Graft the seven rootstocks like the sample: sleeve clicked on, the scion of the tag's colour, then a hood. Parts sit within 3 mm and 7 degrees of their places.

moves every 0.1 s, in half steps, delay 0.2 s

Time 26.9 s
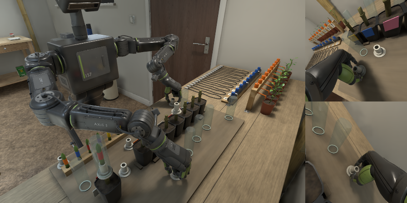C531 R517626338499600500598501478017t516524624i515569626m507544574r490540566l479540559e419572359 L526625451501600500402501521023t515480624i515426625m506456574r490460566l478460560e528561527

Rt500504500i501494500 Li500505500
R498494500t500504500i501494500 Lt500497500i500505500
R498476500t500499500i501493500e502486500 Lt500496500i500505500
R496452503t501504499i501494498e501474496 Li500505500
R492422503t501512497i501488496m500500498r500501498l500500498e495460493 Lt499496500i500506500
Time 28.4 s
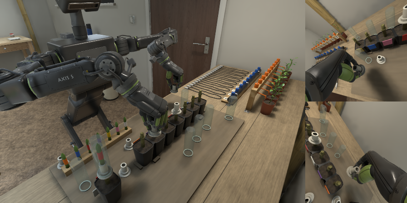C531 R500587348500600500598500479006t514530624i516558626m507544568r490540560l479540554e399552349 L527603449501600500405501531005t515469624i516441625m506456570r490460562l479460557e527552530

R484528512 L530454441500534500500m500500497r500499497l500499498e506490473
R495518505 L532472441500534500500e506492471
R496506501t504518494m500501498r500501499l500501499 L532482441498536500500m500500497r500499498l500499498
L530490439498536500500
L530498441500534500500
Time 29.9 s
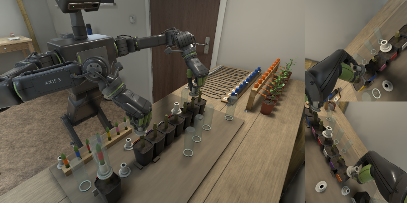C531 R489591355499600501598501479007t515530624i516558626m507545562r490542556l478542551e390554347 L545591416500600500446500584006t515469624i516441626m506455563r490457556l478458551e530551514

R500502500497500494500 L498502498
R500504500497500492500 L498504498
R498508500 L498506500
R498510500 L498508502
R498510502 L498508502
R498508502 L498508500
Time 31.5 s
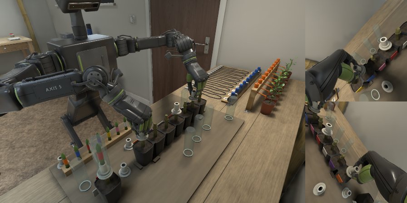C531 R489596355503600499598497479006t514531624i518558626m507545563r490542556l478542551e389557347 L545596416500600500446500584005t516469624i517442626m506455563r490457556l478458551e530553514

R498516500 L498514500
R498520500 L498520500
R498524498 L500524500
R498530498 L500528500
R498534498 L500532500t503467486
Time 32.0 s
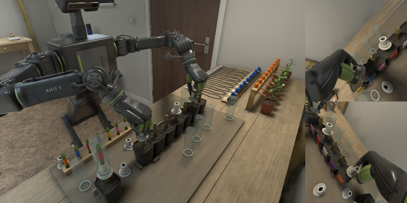C531 R489597355504600499598496479005t514531624i516558626m507545563r490543556l478542551e389558347 L545596416501600499446502584005t516468624i516442625m506455563r490457556l478459551e530554514

R500536498t505533486m500500499 L500536500
R500542498 L500540500e500502500
R503502495500500500500 L503502495500500500500e500500500
hold
hold
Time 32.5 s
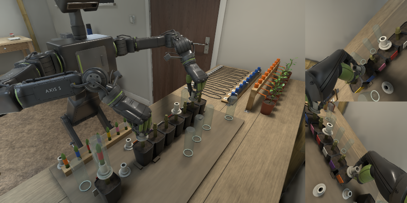C531 R489597355506600499598494479005t513531624i516558626m507545563r490543556l478542551e389559347 L545597416502600497446503584005t515468624i516442625m506455563r490457556l478459551e530554514

R498506500
hold
hold
hold
R500500498t504529489i505471486 L502502498t503472489i505528487
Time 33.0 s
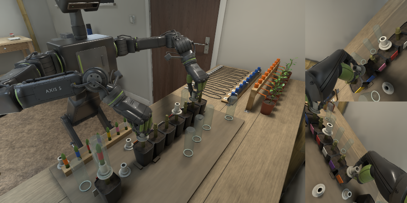C531 R490597355505600499598494479005t513531624i516558626m507545562r490543556l478542551e389558347 L545597416502600498446503584005t515468624i516442625m506455563r490457556l478459551e530554514

R500496498t502512497i502487496 L500496498t501488497i502512496
R500486500t500499500i500501500 L500486500t500501500i500499500
R498472500500502500500t500497500i499503500 L498472500502502498500t500502500i499497500
R493448497498508500500t500496499i499505499 L491450505501508494500t500504500i499495500
R485436494496512503500t501492499i499512499m500499504r500498503l501498502 L479438511503514492500t500507499i499489499m500502503r500502504l500500502
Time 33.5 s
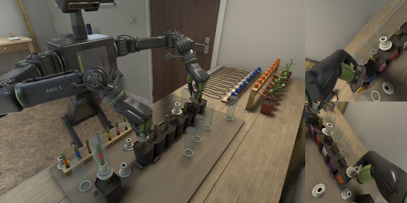C531 R490597354505600499598495479007t514530624i516559626m507545562r490543556l478542551e389558347 L546596415501600498446502584007t516470625i516441626m506455563r490457556l478459551e530554514

R472450488495520505500t501493500i499510500r500497504l500499503 L464454519506520487500t500506499i500491500m500502505r500501503l500501503
R460472477493528509500t501497500m499499508r500498506l501498505 L455476523507524481500t500503500i500494500m500501508r500502507l501502506
R455492470491532509500i500501500l500499503 L451496525507528479500r500500504l501502505
R455508470491532509500t501502501m499500506r500500503 L451508525509528480500t500498500m500499506r500500504l500500503
R460538473491532509500m500499504r500500502l500500502e488500500 L453532525509528480500m500500502r500500502l500500502e499504518
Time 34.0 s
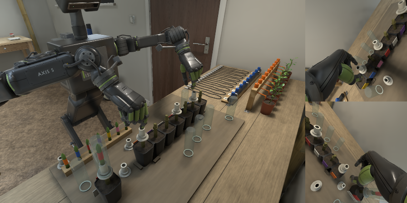C531 R484585350500600494592498461021t514522624i515570626m506544568r490540561l478540555e388552347 L539585419514599501462504592019t515478624i515430625m506457569r490459561l479460555e529550516

R467566479491528509500r500500502 L457554522507528481500m500500502r500500502l500500502e499514518
R473586484493522507500t500501500m500500502r500500502 L464578519506524483500m500500502e500528514
R482594490497518505500r500500502l501500502 L474594514506518487500r500500501e501532506
R491598495496514503500r500500502 L483600509505514491500r500501501
R496594499496510503500e512538498 L489598506503512493500
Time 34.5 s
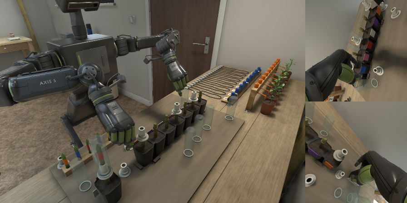C531 R474600343490599488579501439018t515523625i515570625m506543574r490540564l478540558e384554346 L528599425532595503486501599018t515476624i515430625m507457574r490458564l478461559e529553522

R498580500498506502500l500499501e512528500 L495584505501508494500r500501501e504522499
R498566502498504502500e506518501 L496570503501506496500e501532496
R498546502e510522503 L498548502
R498528502498502500500 L498530502500502498500
R498512502 L498512500
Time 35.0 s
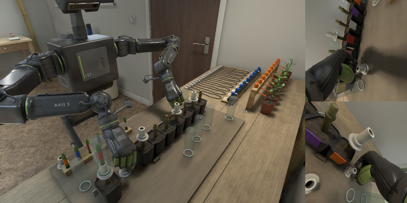C531 R473623343487598487575501434018t515524625i515570625m506543574r490540566l478539560e387563346 L526623426537593503495499600018t515476624i515430625m507457574r490460566l478461559e529562521

hold
hold
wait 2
L500498502
L500496502
L500496502
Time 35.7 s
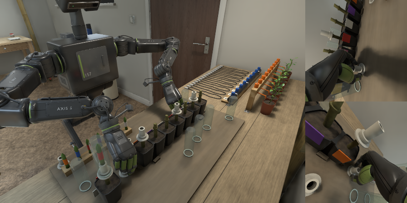C531 R473626343487598486574501433018t515524625i515570625m506543574r490540566l478539560e387566347 L526625426537593502496500600018t515476624i515430625m507457574r490460566l478461559e529564521

hold
hold
Rt500506500i500495500 L496498503t500496500i500505500
R498496502
Rt500506500 Li500505500
Rt500505500i500495500 Lt500497500i500505500
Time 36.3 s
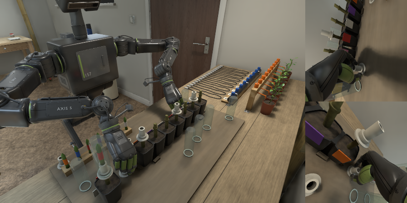C531 R473626343487598486574501433015t515526625i515568625m506543574r490540566l478539560e387565347 L526625426537593502496500600015t515475624i515432625m507457574r490460566l478461559e529564522

Rt500505500i500495500 Lt499497500i500505500
R498494500t500505500i500495500 L498494500i500505500
R496476501500498500500t500503499i500497499 L498474500t500497500i501505500
R498452502500496500500t501509497i501491497m500500498r500500498l501501498 L498450500t500498500i500503499
R501424504500494500500t502515495i503485495m500500497r500500497 L498422500t501494498i501507497m500500497r500500498l501500499
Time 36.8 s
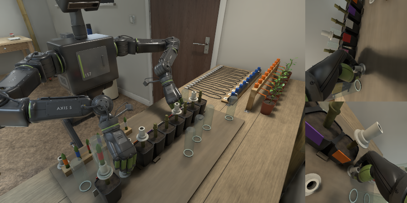C531 R473625343486598486574501433007t515532625i515563626m506543574r490540566l478539560e387565347 L526624426537593502496499600008t515471624i515438626m507457575r490460566l478461559e529564522

R501402504500490500500t502518494i503484494l501501497 L498400498t501493498i501507497r500500497l501500497
R505392507500486500500i503484494m500500497r500500497e496450501 L501392494t501491498i501508498m500500497e502476498
R512394514500482500500m500500497r500500497l501500498e505450503 L502392488t501491498m500500497r500500497e500454484
R526400525500476500500m500500497l500500498e517456506 L506398475t501491498i501508498m500500497r500500497l500500498e500442470
R535408533502470500500m500500497r500500497l500500498 L510406460m500500497l500500498e500450456
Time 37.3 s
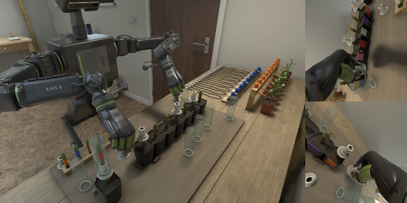C531 R474602344488598485580501440005t515533624i516561625m506544570r490540563l479540556e385556346 L527601425538593502496500600006t515470624i516440625m507456572r490460563l479461557e529557522

R542428540500466500500 L516438443m500500497r500500497l500499498e502470441
R547450544500464500500t503518494i501485495m500500497r500501497l500501498 L520468430e500480431
R549470545500464500500 L520500430t501491498i502509497m500500497r500499497l500499498
R549482547500464500500t504518494m500500497r500501498l500501498 L516522441t501489497i502511496m500500497l500499498
R550492549500464500500 L509532464t501487497i502513496m500500497l500499498
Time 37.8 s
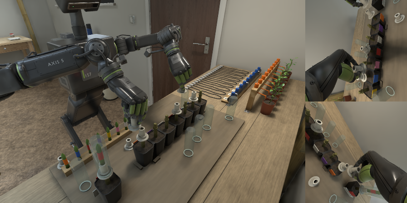C531 R484583353492598483593501464005t514533624i516561625m506544567r490540559l479540554e392547348 L531584413538593502495499600006t515470624i516440625m507456568r490460559l479460554e529546510

R549506547500464498500m500501498r500501498l500501498 L502530488t502485495i502514495m500500497r500499499l500499498
R542526542500468498500 L500516500t502484495i502514495m500499498
R531540534500474500500 L498504502r499499499
R517542520502484500500t502517494r499501499e514520502 Lt501486496r499499499
R505534507502492498500
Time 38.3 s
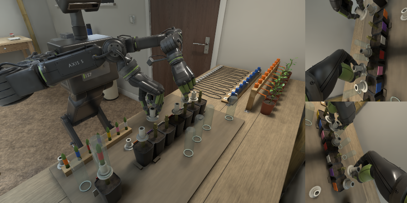C531 R499585366499598481600501499005t515533624i515562625m506545563r490542556l478542551e403549351 L534591404538592502495499600005t515468624i516441625m507455563r490458557l478458551e530549502

R498518500
hold
hold
hold
hold
R496500503 L500498500
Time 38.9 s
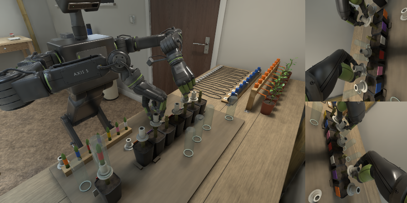C531 R501591367500598482600501505005t515534624i515562625m506545563r489542556l478542551e404553351 L534591404538592502495499600005t515469624i516441625m507455563r490458556l478458551e530549502

R494502503 L502500498
R494504503 L500504498
R496506503 L500508500
R498510502 L498508500
R498510500 L498508502
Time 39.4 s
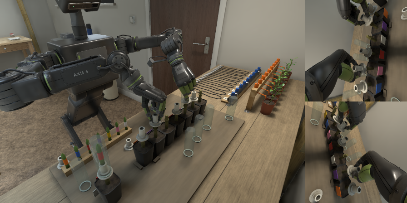C531 R500592368500598482600500504005t515534624i515562625m506545563r489542556l478542551e404553351 L534592403538592502495499600005t515469624i516441625m507455563r490458556l478458551e530549502

R498508500 L498508502
R498508500 L498510500
R498508502 L498508500
L498504500
hold
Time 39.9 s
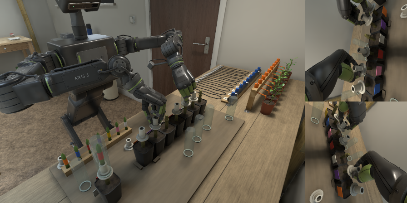C531 R500595368500598482600501505005t515534624i515562625m506545563r489542556l478542551e404555351 L534595403538592502496499600005t515469624i516441625m507455563r490458556l478458551e530551502

hold
Rt503517494i503483494 Lt502485495i503515494r500499500
R498502500t504527489i505474489 L498500502t503476491i505524490
R498506500t504532485i506469485 L496504503t503471488i505528487
R498510500i506469485 L498508502t504470487i506528486
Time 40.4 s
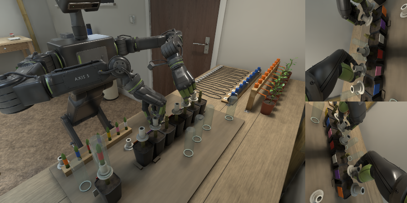C531 R500596368500598482600501505005t515534624i515562625m506545563r489542556l478542551e404555351 L534595403538592502496499600005t515469624i516441625m507455563r490458556l478458551e530551502

R498510502 L498510500i506529486
R498512500t505532485 L498512500t504470487i506530485
R498516500 L498516500t504469486i506531484
R498520500 L498520500
R500524500 L498524500
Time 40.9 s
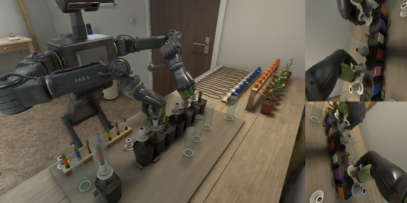C531 R500597368501598482600500505004t515534624i516561625m506545563r489542556l478542551e404556350 L534597404539592501495500600004t515467623i516442625m507455563r490457556l478458551e530552502

R500528500 L498528500
R500532498 L498532500
R500538498 L498536500
R503502495500500500500 L503502495500500500500
R502502498501500504500
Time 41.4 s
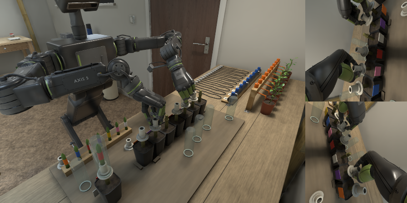C531 R500597368502598481600498504004t514534624i516561625m506545563r489542556l478542551e404557350 L534597404539592500495502600004t514468623i516442625m507455563r490457556l478458551e530553502

R502504498
hold
hold
L498504500
hold
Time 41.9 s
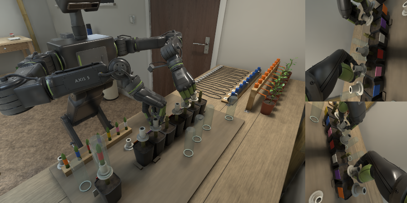C531 R500597368501598481600499504004t515534624i516561625m506545563r489542556l478542551e404556351 L535597403540592500495502600004t514468624i516443625m507455563r490457556l478458551e530553502

R498504500t503530487i505472487 Lt504471488i505526487
R496502501501500504500t501514496i502487496 L500502500t501486496i502513495
R496498501t500499500i500501500 L500498500t500501500i500499500
R498490500t500497500i500502500 L500488498t500502500i500497500
R498478500t500496500i500504500 L500474500t500504499i500495500
R494456499t500494500i500505500m500499503r500498502l500499501 L494454499500498502500t500504499i499492500m500500502r500501502l500501501
R488438500502502498500t500494500i499504500m500500504r500498506l501498505 L486436500501498504500t500504500i499493501m500500504r500502506l501502505
